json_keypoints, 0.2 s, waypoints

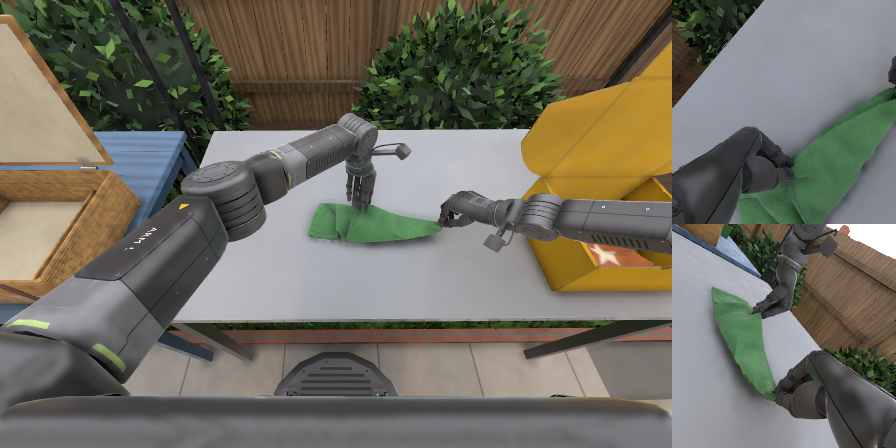R 470 -287 58, 17 13 -98, 77 60 21, 0, tips 13 45 124, 21 53 126, 3 52 126, -13 47 122, -28 49 109. L 531 -78 58, -49 6 -87, -83 30 48, 0, tips 15 -43 126, 23 -54 127, 2 -50 126, -12 -47 122, -28 -49 109. Base. Head 0 54. Camera 73 -3 631, 57 0 -82, 0 -100 0
{"right": {"points": [450.4, -303.3, 174.8, 462.5, -293.3, 55.4, 477.9, -281.2, 59.7], "thumb": [13.4, 45.3, 124.1], "index": [21.0, 53.0, 126.3], "middle": [2.5, 52.2, 126.2], "ring": [-12.7, 47.2, 121.7], "little": [-27.5, 49.1, 109.3]}, "left": {"points": [589.2, -84.6, 162.6, 522.7, -75.0, 62.7, 539.2, -81.0, 53.1], "thumb": [15.1, -43.0, 125.5], "index": [22.7, -53.6, 126.6], "middle": [2.0, -49.8, 125.9], "ring": [-12.3, -46.9, 122.0], "little": [-28.0, -49.4, 109.3]}, "base": [0.0, 0.0, 0.000], "head": [0.002, 0.949]}

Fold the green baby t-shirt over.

{"right": {"points": [451.4, -292.7, 192.2, 463.7, -283.4, 72.8, 479.4, -271.8, 77.0], "thumb": [18.9, 76.7, 107.6], "index": [19.3, 33.0, 117.1], "middle": [4.7, 40.8, 120.1]}, "left": {"points": [577.4, -76.3, 180.3, 517.9, -66.0, 76.1, 535.0, -72.1, 67.7], "thumb": [19.5, -80.3, 107.2], "index": [19.0, -29.5, 115.9], "middle": [4.8, -39.2, 120.0], "ring": [-12.3, -46.8, 122.0], "little": [-27.9, -49.4, 109.3]}, "head": [0.002, 0.948]}
